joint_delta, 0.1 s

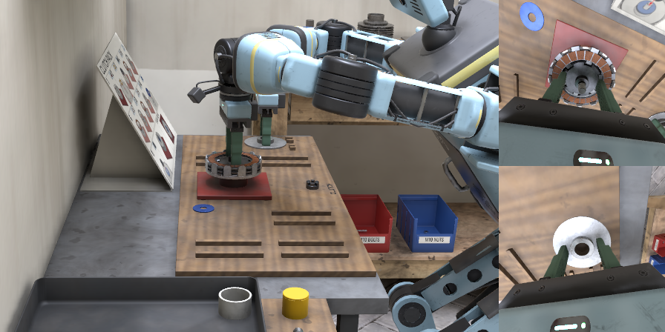R joints 132 57 -93 114 -86 91 -123, 488 -276 808, 0 0 -100, -1 -100 0, 52. L joints 140 16 -97 78 104 -89 68, 582 58 865, 1 0 -100, 12 -99 0, 55. Torso joints 255. Base. Camera 666 1685 1374, -7 -95 -31, -100 6 3

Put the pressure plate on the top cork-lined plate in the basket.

R499502502500503497497476 L501500501500500499500490 B500500500
